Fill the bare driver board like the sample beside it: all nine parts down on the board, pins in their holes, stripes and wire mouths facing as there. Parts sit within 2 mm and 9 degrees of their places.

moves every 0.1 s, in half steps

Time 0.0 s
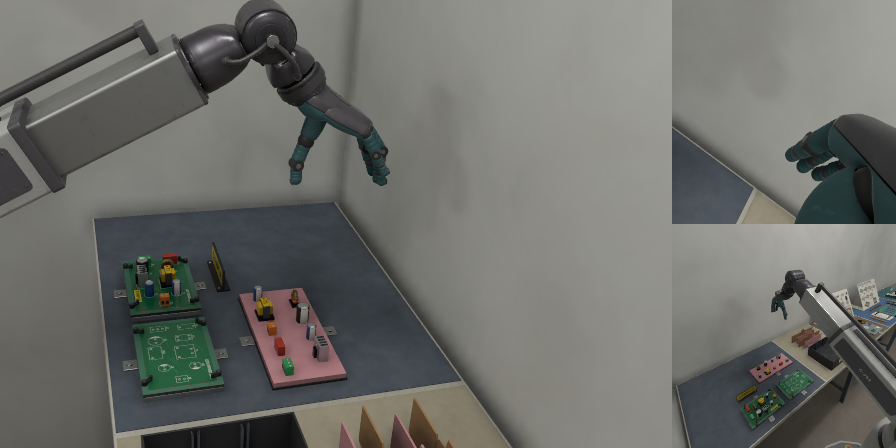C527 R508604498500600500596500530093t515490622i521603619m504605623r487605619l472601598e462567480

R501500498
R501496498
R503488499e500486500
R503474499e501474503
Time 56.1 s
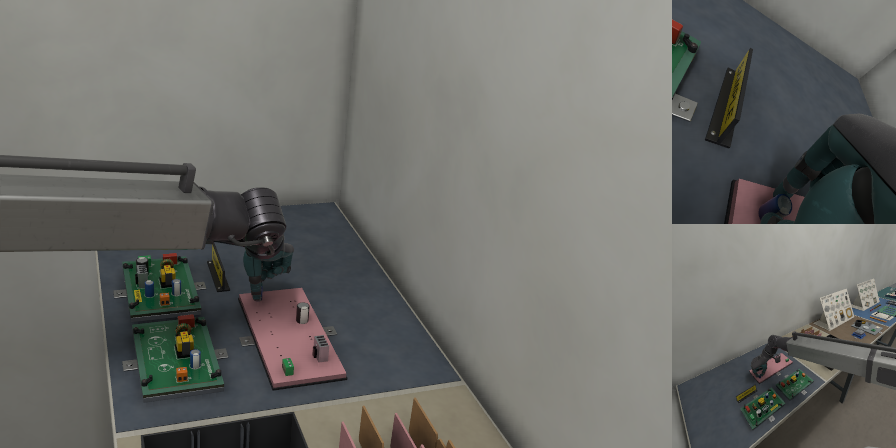C527 R481680541500600500507500600000t515537622i516562622m507533578r492530571l483530563e461626499

R501496498m500499496r500499496
R501482498m500499496r500499496l501500497
R501464498m500499496r500500496
R501446498500502500500
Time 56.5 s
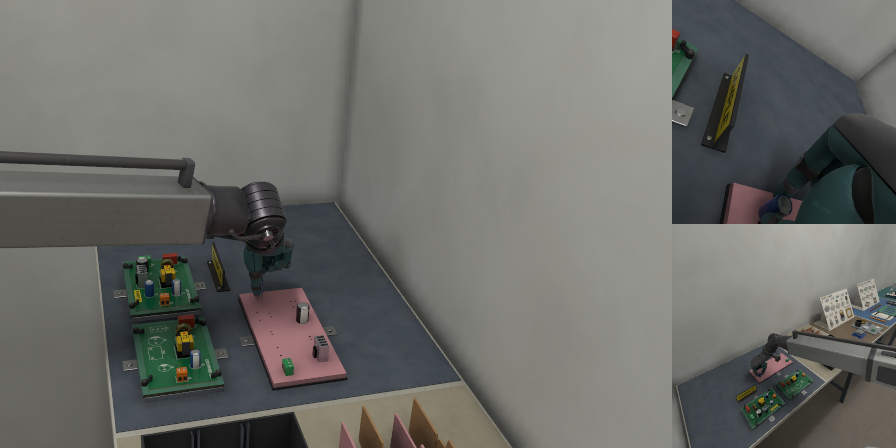C527 R481676541500600500507500600000t515537622i516562622m507532574r492528567l483530558e461623499

R498436495500506500500m500500497r500500497l500501499
R493448483500524500500
R485472471500544500500
R477488460502564501500
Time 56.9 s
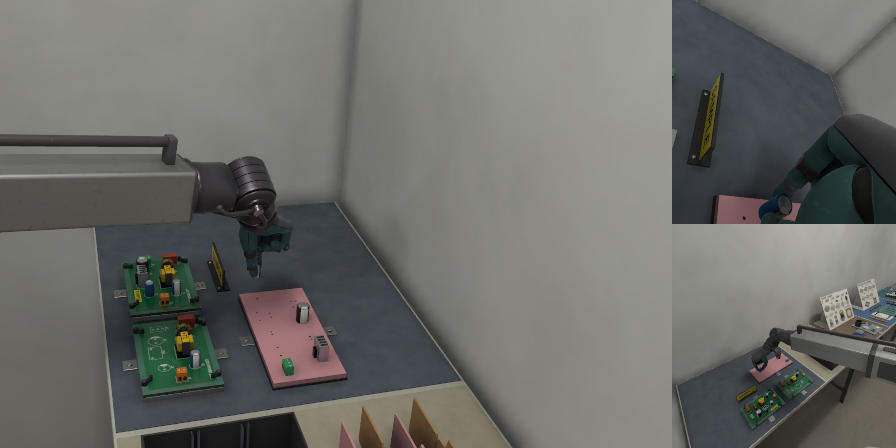C527 R479667538500600500524500597000t515537622i516562622m507532571r492528565l483531557e455614496

R474494454501574498500
R473498451501580498500
R472500453501582498500
R472500453500582500500
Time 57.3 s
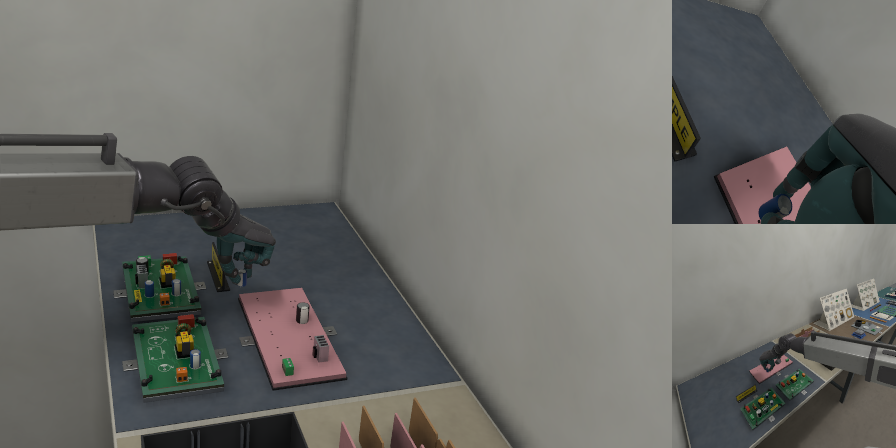C527 R473666528500600501572499569000t515537622i516562622m507532571r492528565l483531557e435614491

R473500451498580499500
R473500451498580499500
R473500451499582497500
R473500451499582497500
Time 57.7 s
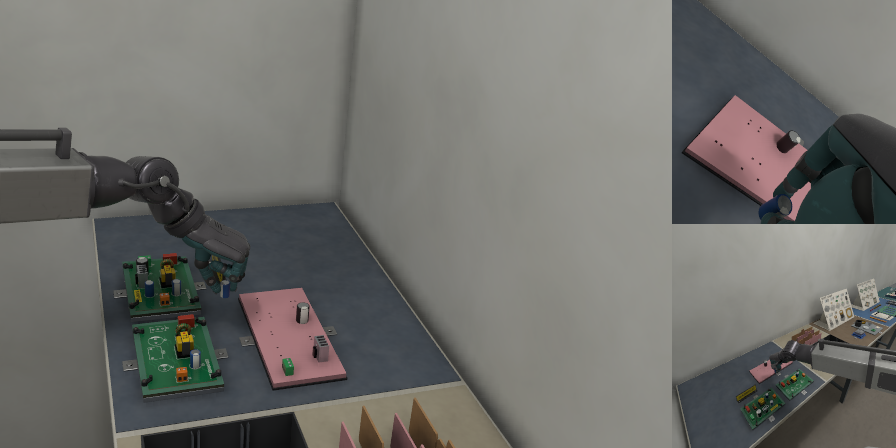C527 R467666518501600501598499518000t515537622i516562622m507532571r492528564l483531557e421613493

R473500451498582499500
R475500450497582501500
R475500450497582501500
R474502449498582499500
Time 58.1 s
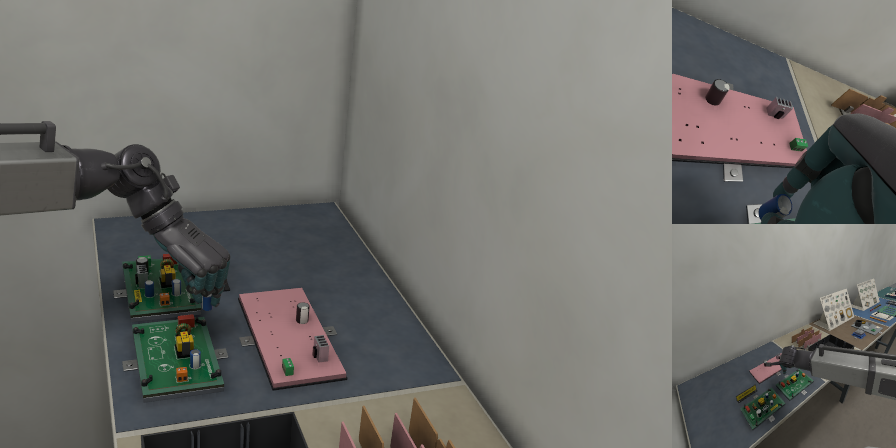C527 R462666508502600501592499461000t515537622i516562622m507532571r492528564l483531557e415613498

R473502451497582501500
R473502451497582501500
R475500452497584501500
R473500451497584501500
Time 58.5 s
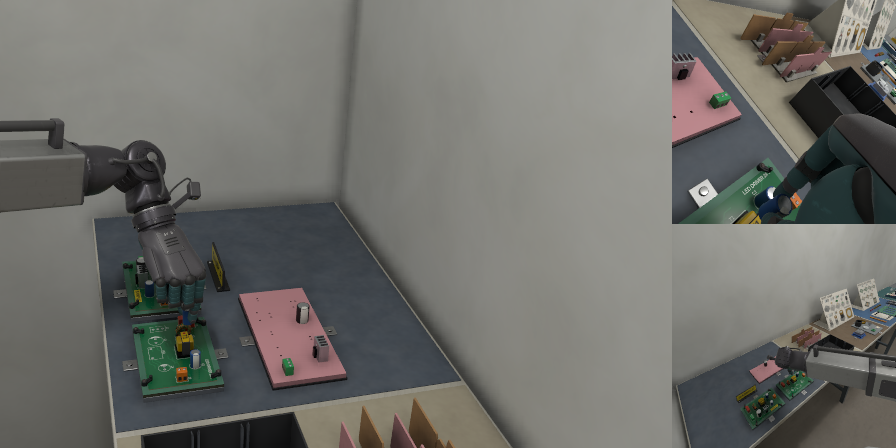C527 R456666498503600500555498416000t515537622i516562622m507532571r492528564l483531557e418614502

R475502452496580503500
R477506455498572504500
R482514464498560504500
R489532477498538504500
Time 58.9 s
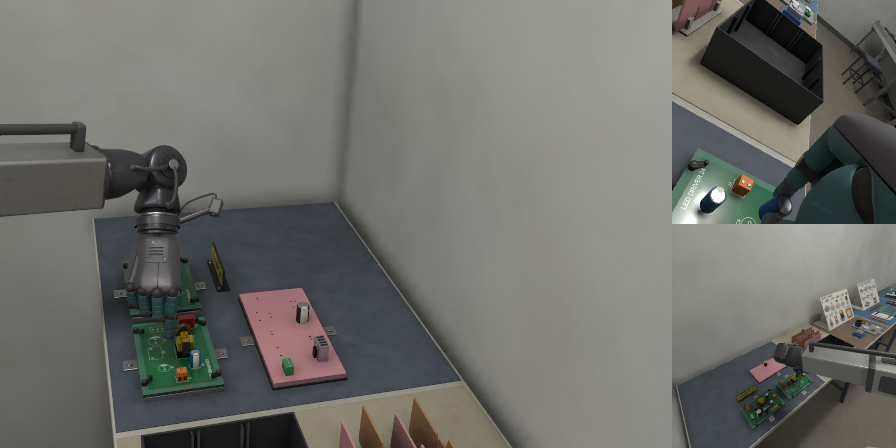C527 R451667489502600498507498400000t515537622i516562622m507532571r492528564l483531557e425615501

R495548488498518504500
R498546495499508502500
R501534498
R503516499
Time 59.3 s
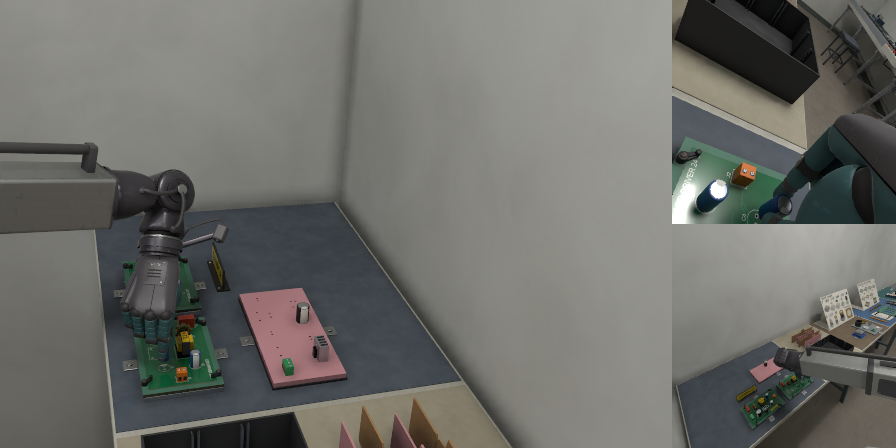C527 R450676488501600497498497400000t515537622i516562622m507532571r492528564l483531557e427622501

hold
R501500498
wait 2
R501504498
R501508498
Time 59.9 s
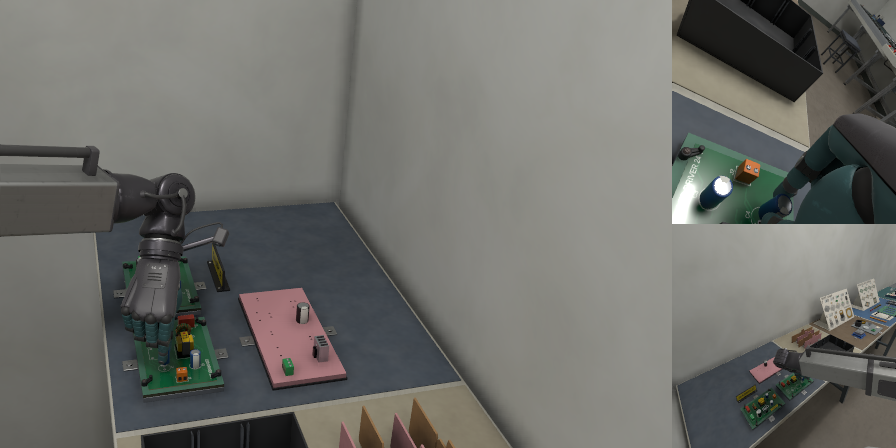C527 R450677488501600497498497400000t515537622i516562622m507532571r492528564l483531557e427623501

R501510498
R501510498
R501510498
R501508498
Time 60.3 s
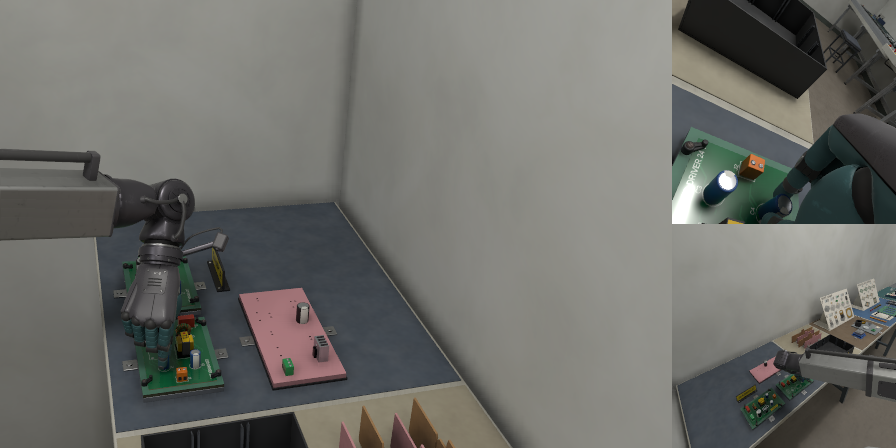C527 R450679488501600497498497400000t515537622i516562622m507532571r492528564l483531557e427625502

hold
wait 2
Rt500507498i501493499
Rt500499500i500499500r500500501
Ri500501500r500500501
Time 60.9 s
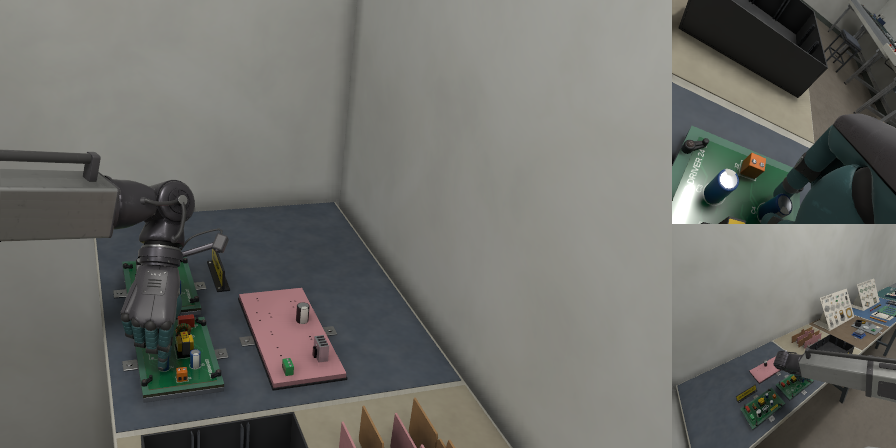C527 R450679488501600497498497400000t515536622i516563622m507532571r492528565l483531557e427625502

Rr500500499
Rt500500499i500501500r500500499
Rt500499500i500501500
Rt500495500i500505500m500500501r500500501
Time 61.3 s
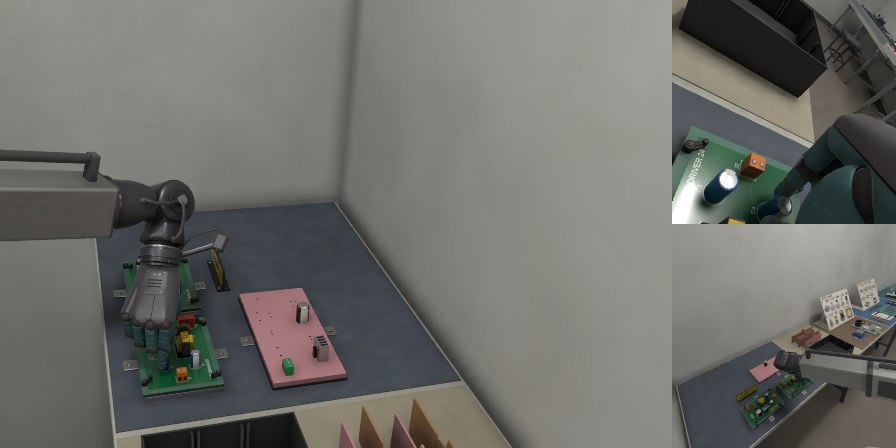C527 R450679488501600497498497400000t515535622i516564623m507532571r493528565l483531557e427625501

Rt500491500i500508500m500500506r499500503l499501504
Rm500502510r499502509l500500508
Rm500502508l500500510
Ri499501500r500501504l500500506
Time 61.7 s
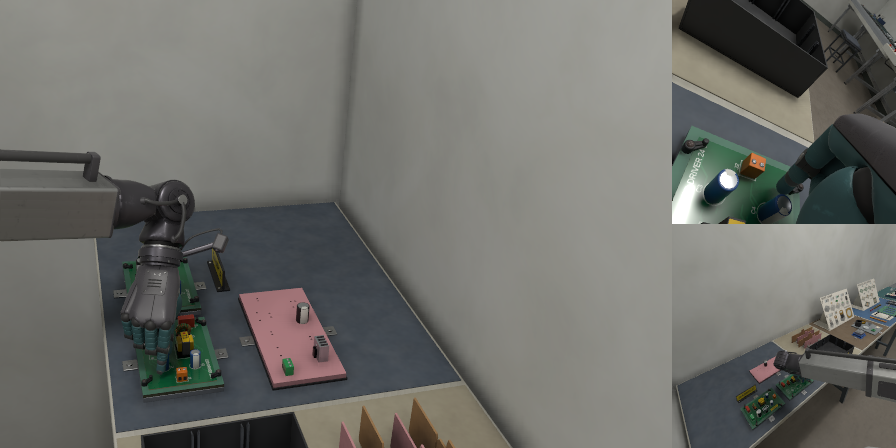C527 R450679488501600497498497400011t515526622i516572623m507533580r492530573l482531564e427625502

Ri499499500m500501503r500501503l500501504
Ri500498500m500501503r500501503
Rm500501503l500501502
Ri500499500m500501503r500501502l500501502
Rm499502504l500501502
Rl500500502
R501494498
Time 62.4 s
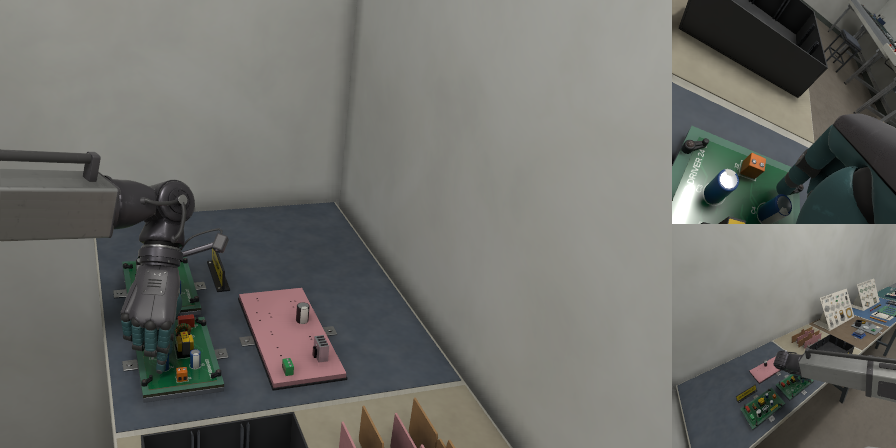C527 R450679488501600497498497400012t515526622i515570623m506536586r492532578l482533570e427625502

R501480498
R504464500500496500500
R509452500500494500500
R521456502500482500500t500502501i500497500
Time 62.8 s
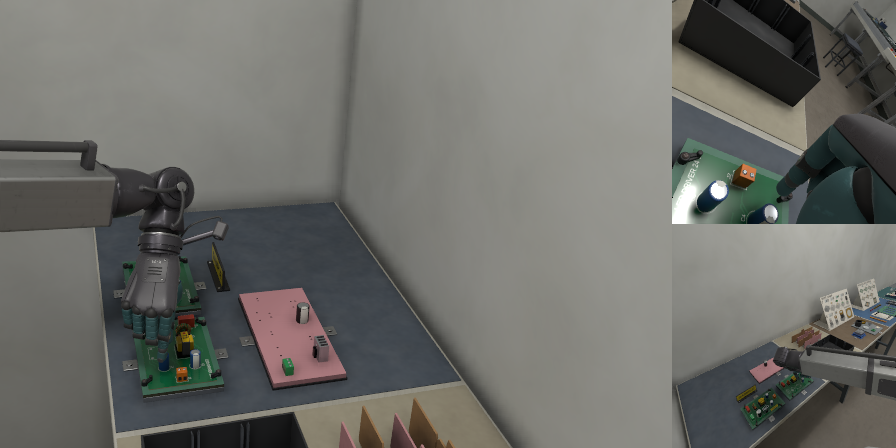C527 R450673488501600497500497400013t515526622i515570623m506536587r492532578l482532570e427620501

R541472507502464501500t501503499i501492499m500500499r500499499
R561490512502446501500t500500501i500498500m501500500r499500500
R573498514502434501500t500501500
R581500513500426500500
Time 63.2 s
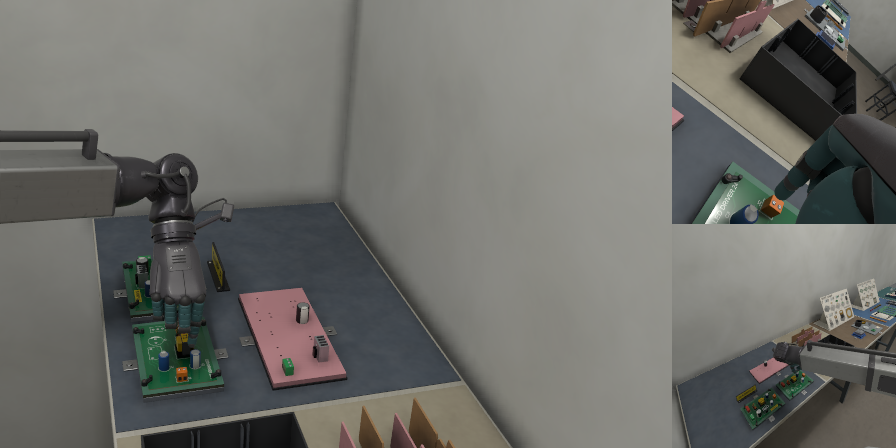C527 R461669491500600498534498406010t515527622i515567623m507536587r491532578l482532570e429616500

R584500515501424498500t500501500
R583500516503424499500
R583500516503424499500m499500500
R584500515503424499500
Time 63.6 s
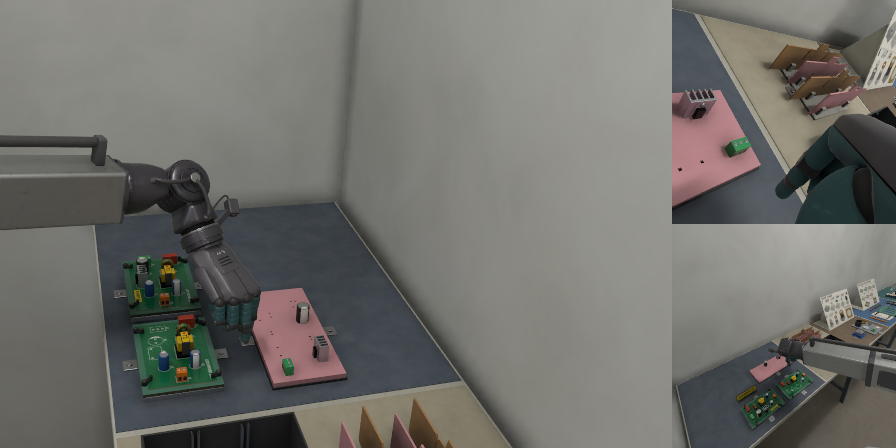C527 R478669494500600499578499437009t515528622i515568623m507536587r491532578l482532570e434616494

R584500515503424499500
R583500516503424499500
R584500515501424498500
R582506514500426500500
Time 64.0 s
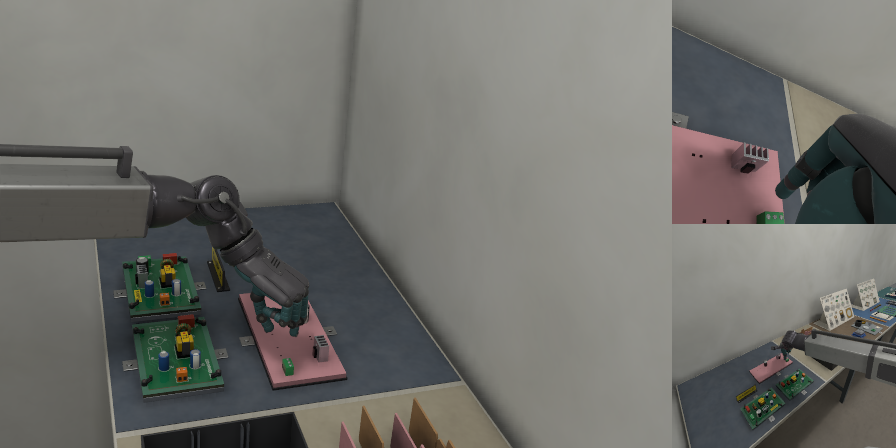C527 R495669498500600500599500486009t515528622i515568623m506536587r491532578l482532570e446616485

R578516514502430501500
R565520512503442499500
R546520507503460499500
R526514502503478499500
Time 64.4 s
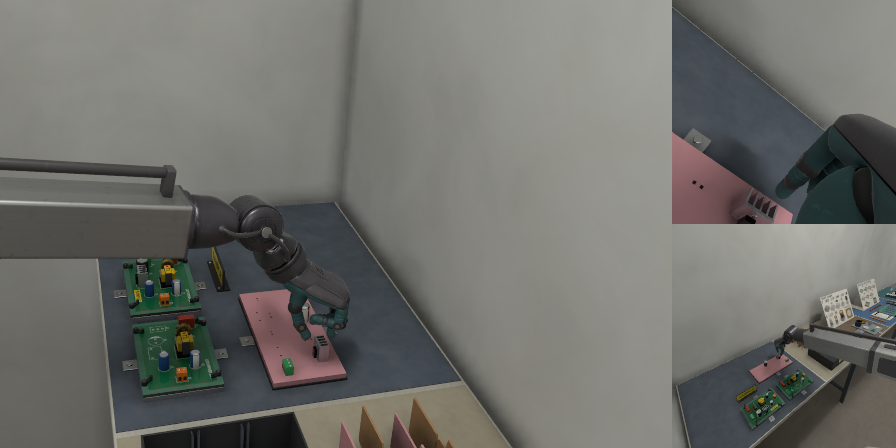C527 R508673500500600499596500527009t515528622i515568623m506536587r491532578l482532570e460619479

R511508501503490499500
hold
hold
hold
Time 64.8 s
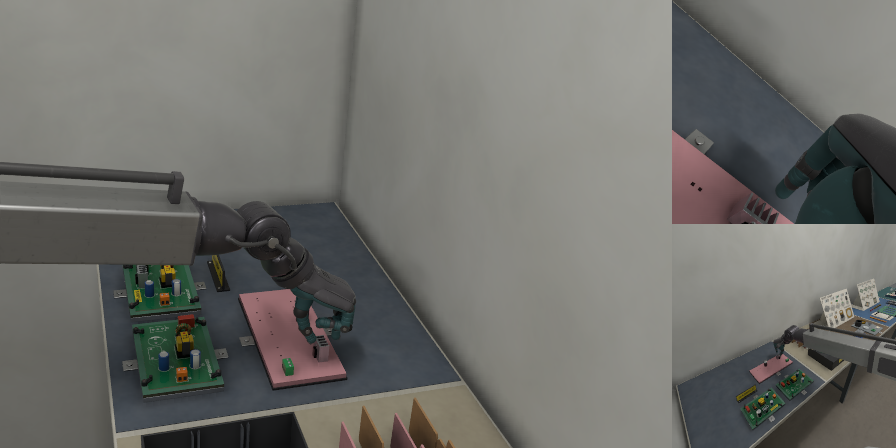C527 R510673501500600500595500531009t515528622i515568623m506536587r491532578l482532570e462620478

R499510502
R497518505t500502500i500498500
R497522505500502500500t500505499i501494499m500500499r500499499
R498520504t500501500i500498500m501500500
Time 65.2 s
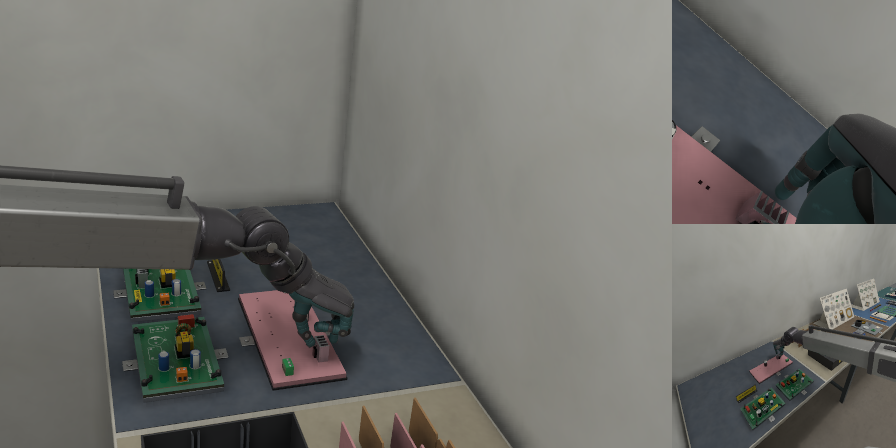C527 R509676502500600500595500531006t515530622i515565623m506536587r491532578l482532570e461623478

R499516502t500501500
R500508500t500504499i500496500m500499499r500500498l501500500
Rt501511497i502489498m500498496r501499496l501499497
R501500498t501510497m500498496l502499496
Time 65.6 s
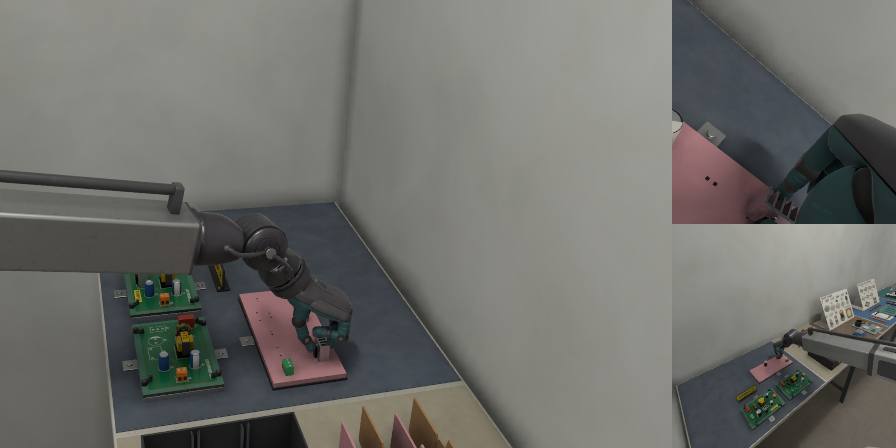C527 R509679502500600500595500530002t515532621i516562622m506535585r491531577l482532569e461625479

Rt501513495i502488497m500498496r500499496
Rt501512496i501491498m500498496r500499496l502500496
Rt502516495i502487496m500498496r500499496l502500496
Rt501515496i502486496m500499496r500499496l501500496
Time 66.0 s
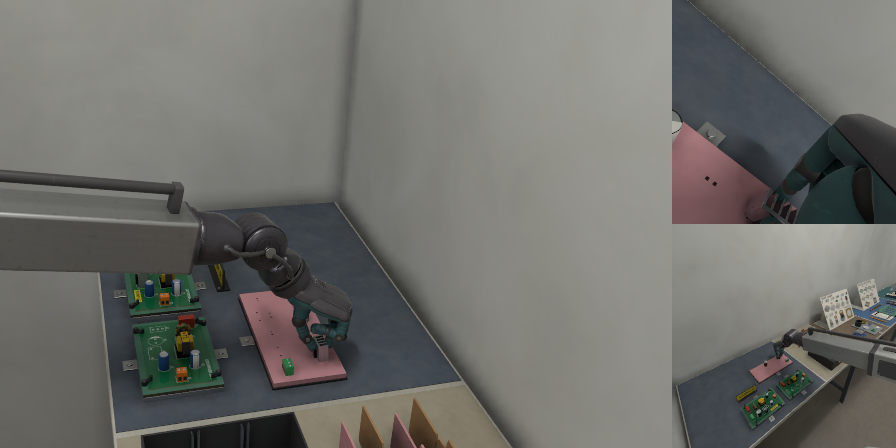C527 R509678502500600500595500530000t515534621i516560622m506533580r492530572l483531564e461624479

Rm500499496r500499496l501499496
Rm500499496r500499496l500500497
R503502499m500499496r500499496l500500497
R503490499m500499496r500499496
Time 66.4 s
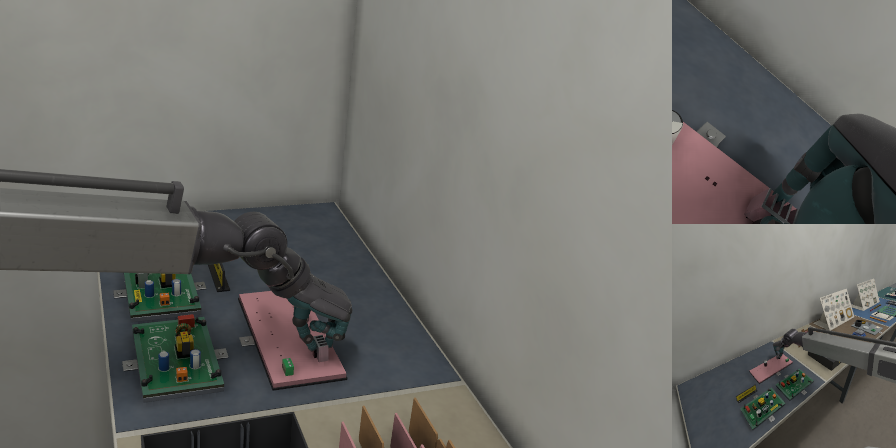C527 R509678502500600500595500530000t515535622i516561622m507532575r492528568l483531559e461624479

R503472499
R500448500t502515494m500500497r500500497l500501499
R495436497
R477444497499500502500
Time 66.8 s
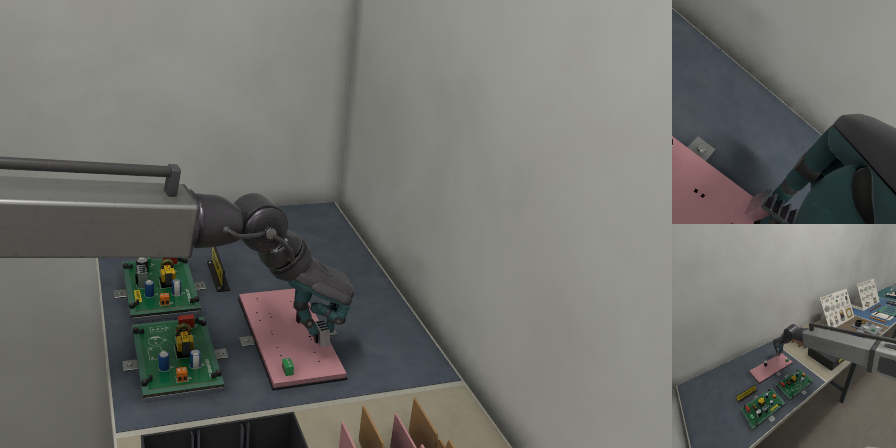C527 R508669502500600500595500530000t515535622i516561622m507531572r492528565l483531557e461616479

R453464495m500501498r500501498l501500500
R423482493500500504500
R398494490500500504500
R384498487500500504500
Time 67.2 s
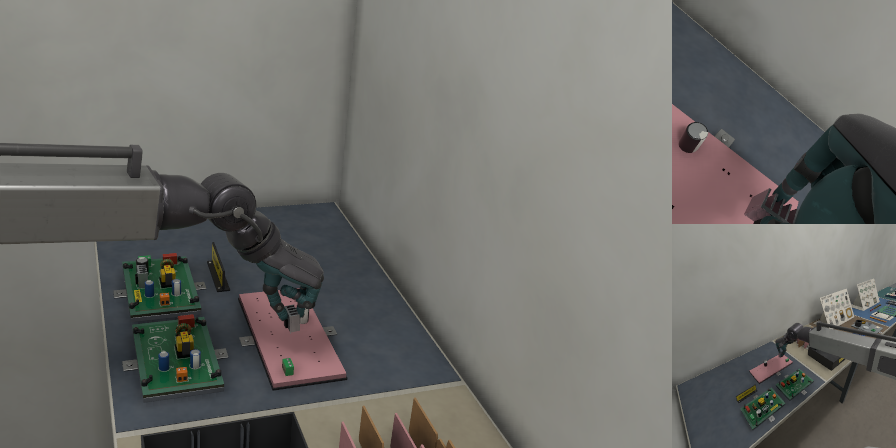C527 R493664501498600500595502530000t515535622i516561622m507532570r492529564l483531556e447611477

R382500487497500505500
R381500488497500505500
R381500488499500506500
R381500488499498506500
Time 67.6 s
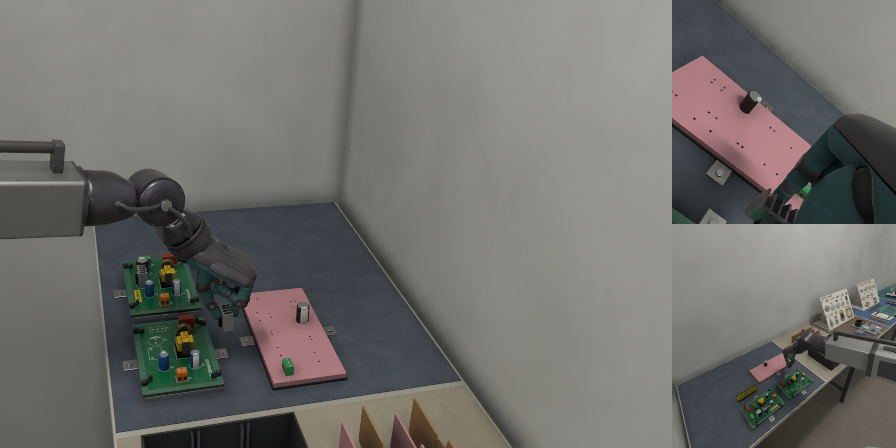C527 R468664498496600499595504530000t515535622i516561622m507532570r492529564l483531556e424610474

R385500488499498506500
R402508490497500505500
R426518492
R457534497500500504500
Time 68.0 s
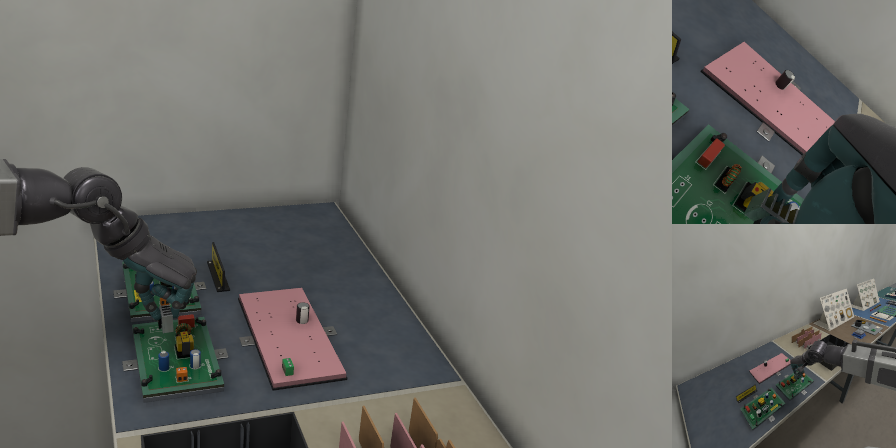C527 R447666496493600498595507530000t515535622i516561622m507532570r492529564l483531556e405610471

R481546497
R496544498
R503528499
R503514499
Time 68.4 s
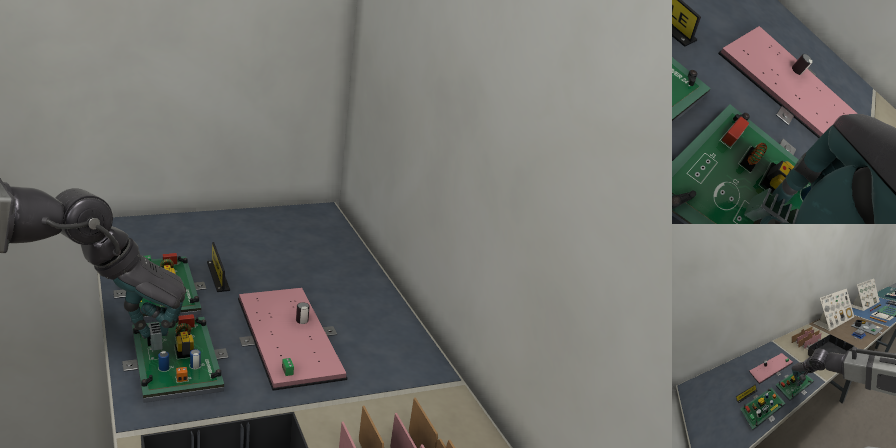C527 R445674496492600498595508531000t515535622i516561622m507532570r492529564l483531556e404617471

hold
hold
hold
R501502498
R501506498499502502500
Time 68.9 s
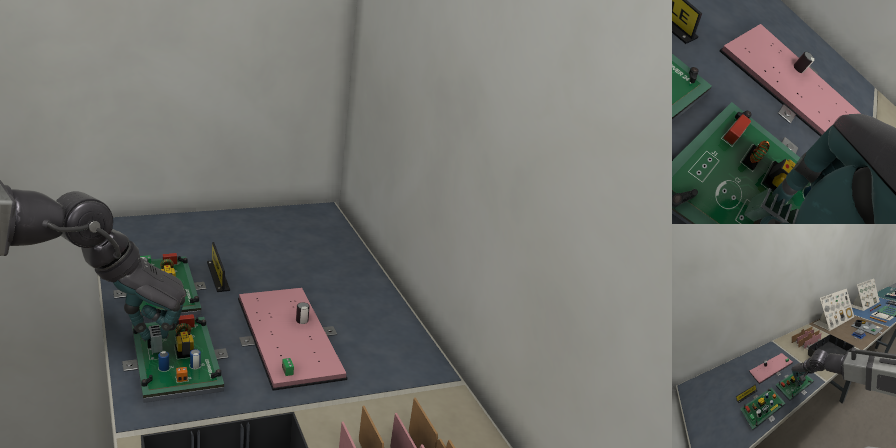C527 R445675496492600498595508531000t515535622i516561622m507532570r492529564l483531556e404617471

R501508498498504504500
R503510499
R503510499
R501510498
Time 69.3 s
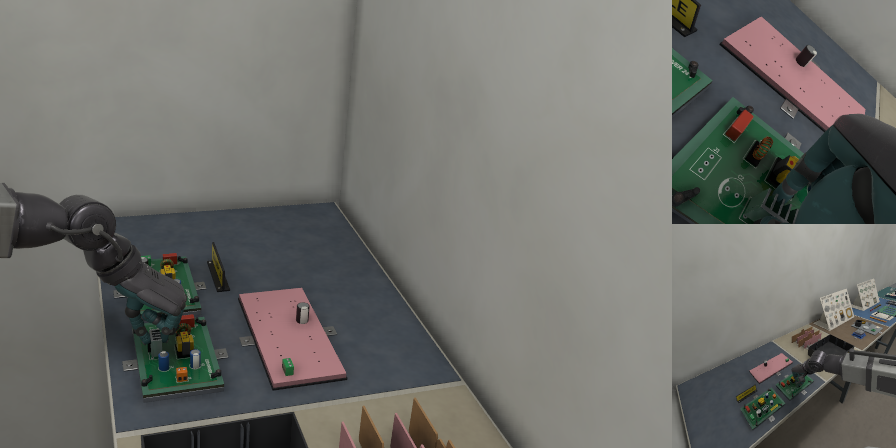C527 R445677496490599497595510529000t515535622i516561622m507532570r492529564l483531556e405619472

R501508498
hold
hold
Rt503515494
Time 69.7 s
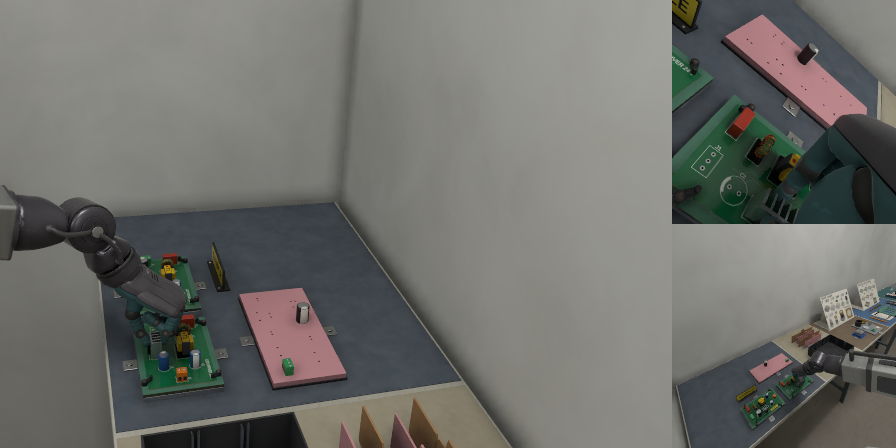C527 R445678496490599497595510529000t515535622i516561622m507532570r492529564l483531556e405619472

hold
Rt502508497i501493498
Rt499500500i500499500r500500501
Rt499499500i500501500r500499500
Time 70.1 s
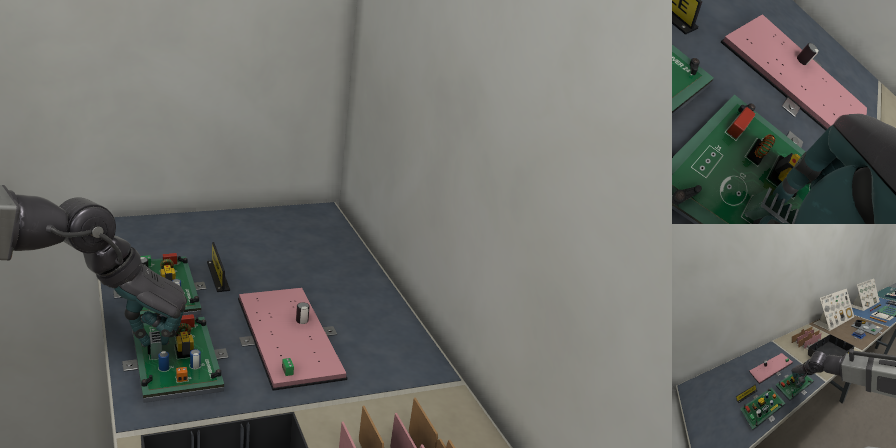C527 R445678496490599497595510529000t515534622i516562622m507532570r493529565l483531557e405619472

Rr500500499
Rt500499500r500500499
Rt500499500i500501500
Rt500495500i499504501m500500501r500500501l500500501
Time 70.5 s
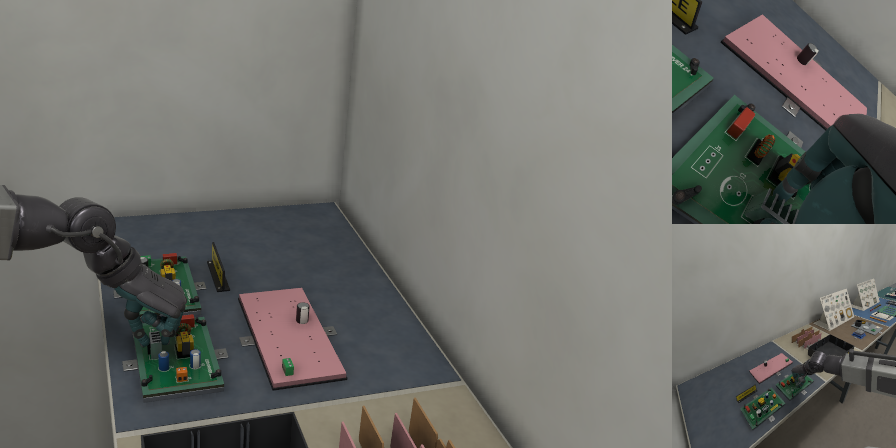C527 R445678496490599497595510529001t515532622i516563622m507532570r493528565l483531557e405619472

Rt500494500i499506501m500500503r499500504l499500502
Ri499504500m500502511r499502509l499500508
Rt500498500m500501507l500499508
Rm500503510r499502508l500501509
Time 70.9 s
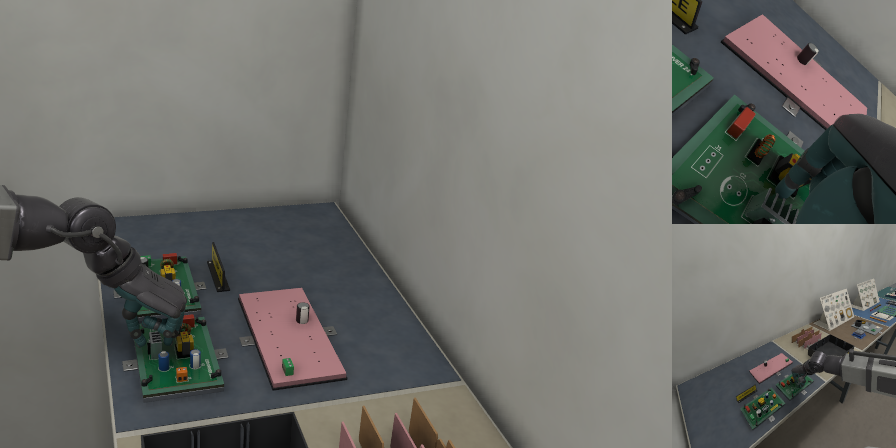C527 R445678496490599497595510529009t515527622i515567623m507534578r492530573l483530564e405619472

Rm500502507r500501503l500502507
Rm499502507r500501503
Rm499501503
Rm500501502r500500501
R501492498l500500502
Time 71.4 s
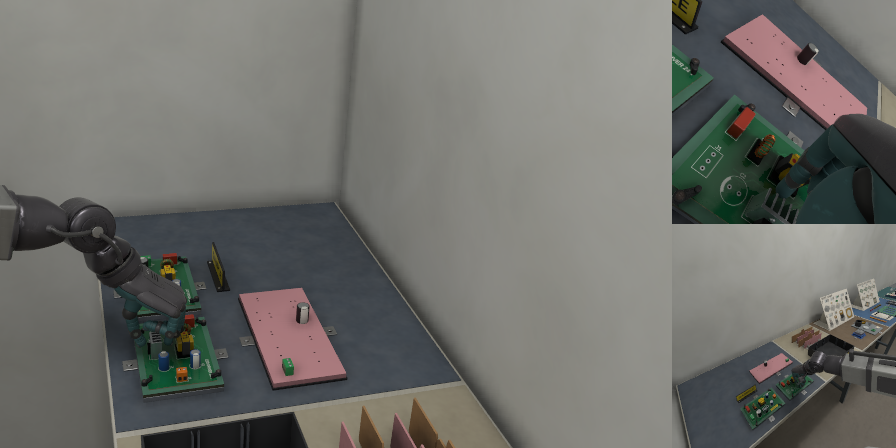C527 R445678496490599497595510529010t515527622i515568622m506536586r492531578l482532569e405619472

R501480498
R508468497l500500501
R520460496
R544464493501498498500t500502500i500501500
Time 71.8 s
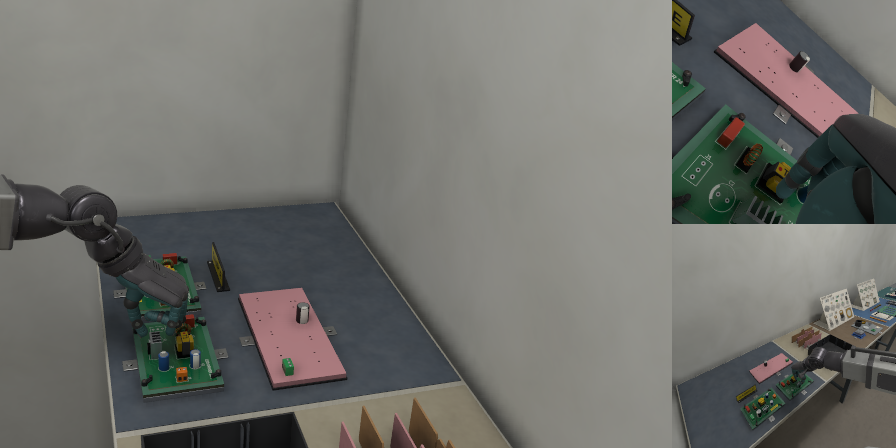C527 R446672496490599497595510529010t515527622i515568622m507536586r492531578l482532570e406615472

R572482489502498496500i500499500
R598494486503500495500
R613500484503500495500i500499500
R618502482502498492500i500499500
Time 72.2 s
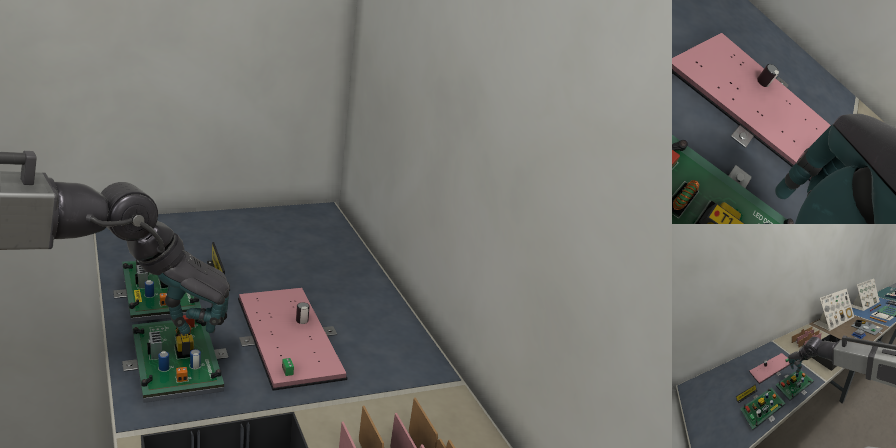C527 R464669494493600499595507530008t515529622i515567623m507536586r492531578l482532570e421614470

R621502481502498492500t500503499i500501500
R616502481502500492500t501508498i501496499m500499498r500499497l501500498
R611504483502500492500t500499500i500501500m499500500r500500499l500500501
R589514486t500497501i500501501m500500501l500500501
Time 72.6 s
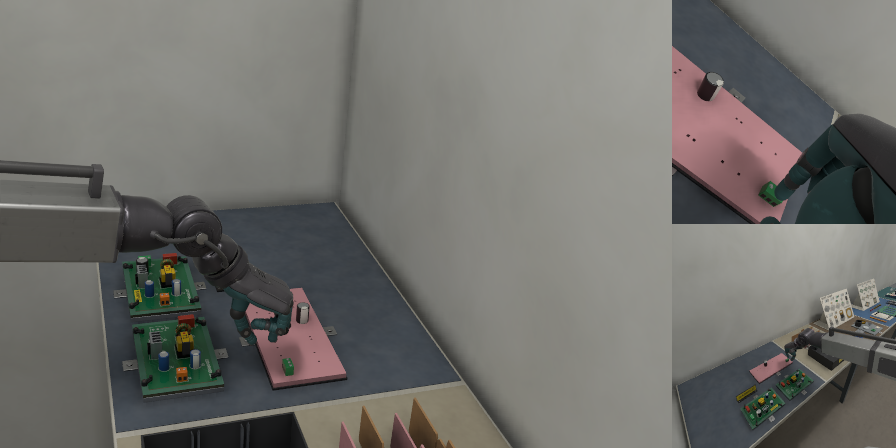C527 R489670490498600500595502531002t516533621i516565622m506536586r492531577l482532569e442616468

R560530492i499503501
R531536495502500496500i500499500
R513530497t500505499i500496500m500500499l501500500
R502518496t500499500i500499500m499500500
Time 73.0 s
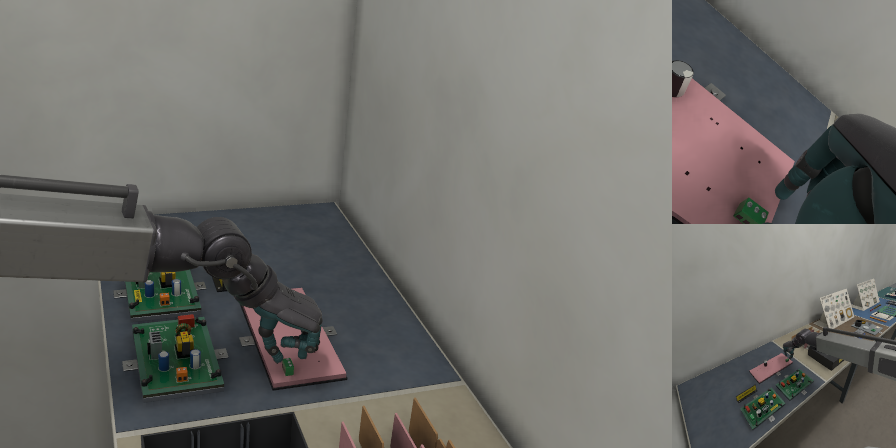C527 R497676489500600501595500531006t515530622i515566623m507536587r492531578l482532570e449622467

Rt500499500l500501501
Ri500501500
R500500500
Rm501500500
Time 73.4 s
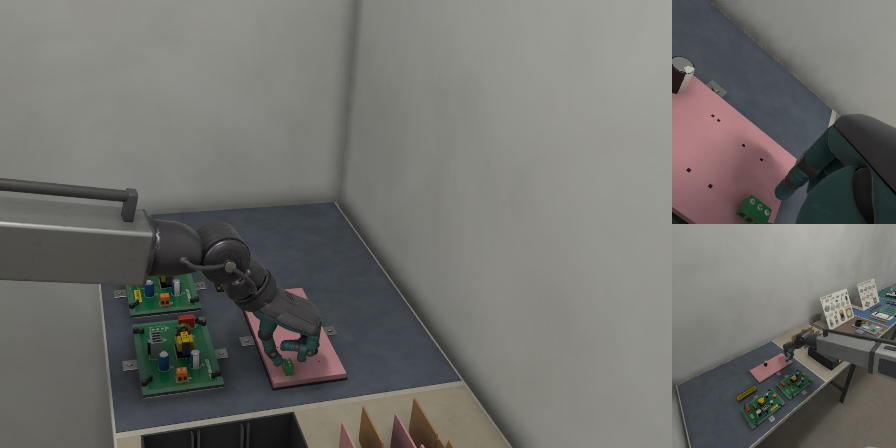C527 R497677489500600501595500531007t515529622i515566623m506536587r492531578l482533571e449622467

hold
R501502498
R499508502
R498516508t500501500i500501500
R497518510t500502500i500498500
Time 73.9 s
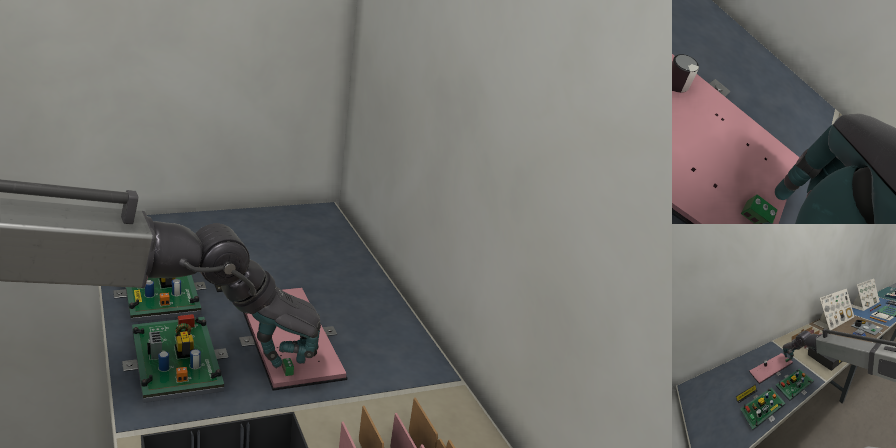C527 R497678490500600501595500531007t515529622i515566623m507536587r492531578l481533571e449624468

R498518508t500504499i500499500m500500499l501500499
R498512504t500501500i500502500m499500500l501500500
R500508500t500502500i500499500
Rt500499501i500499500
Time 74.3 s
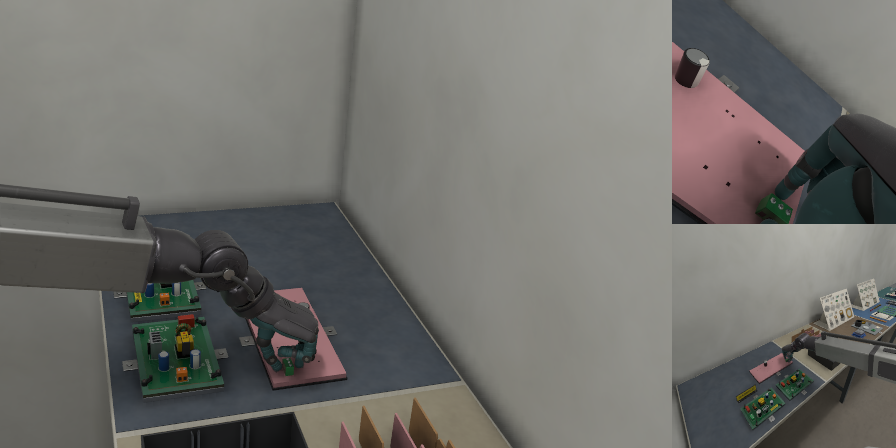C527 R496681491500600501595500531005t515532622i515566623m506536587r492531578l482532570e449626469

Rt500504499i500495499m500500499r500500499l500500499
Rt500501500i500501500m501500500r499500500l500500501
Rt500504500i500499500l500500501
Ri500501500
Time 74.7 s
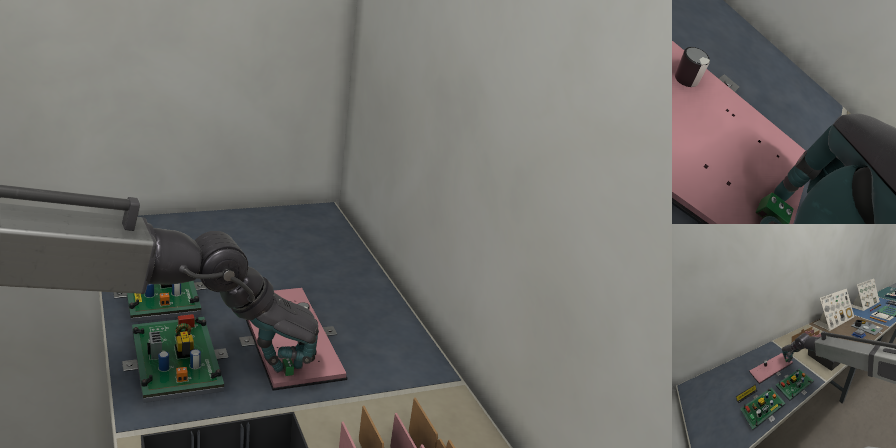C527 R496681491500600501595500531001t515535622i515564622m507536587r491531578l481532571e449626468

Rt500503500i500499500l501500500
Rt500503500i501497499
hold
Rt500499500i500499500
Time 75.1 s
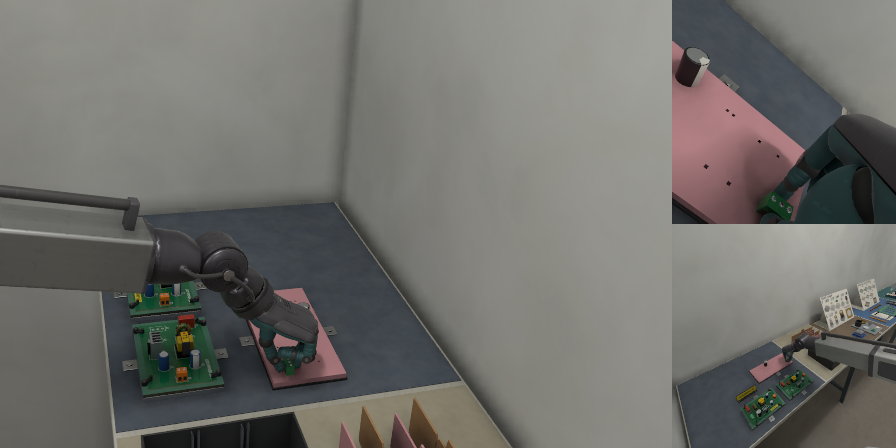C527 R496681491500600501595500531000t515536622i516563622m507536587r491531578l482532570e449626468

Rt500504498m500500499r500500499
Rt501510496i500494499m500498496r501499496l501500497
Rt502514494i502488497l502499496
Rt501512496m500498496r500499496
